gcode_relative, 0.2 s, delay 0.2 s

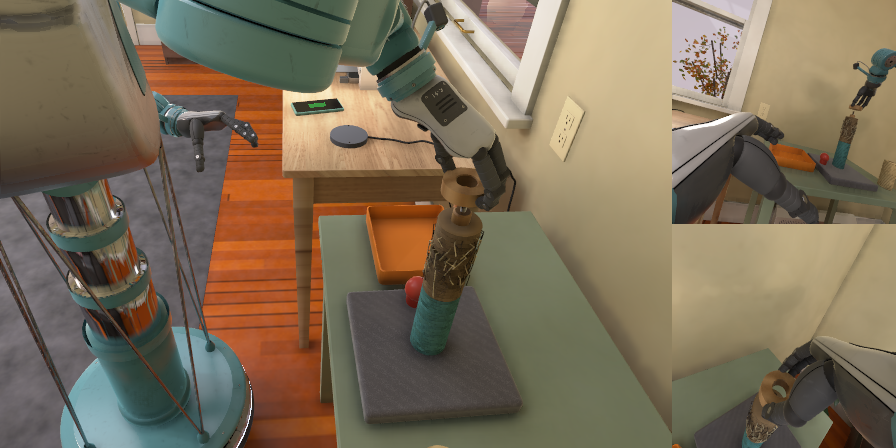R 434 -426 352, 39 3 -92, 9 -100 0, 49, tips 15 15 124, 21 78 125, 4 79 125. L 273 66 156, 5 -93 -36, -93 9 -36, 96, tips 15 12 123, 21 -106 124, 4 -106 125. Base. Camera 57 -758 674, 39 66 -64, 88 -48 4

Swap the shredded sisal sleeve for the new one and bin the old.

T1 G91 G1 X-36.5 Y20.9 Z-7.6 A0.1 B-0.1 C-2.3 S33.9
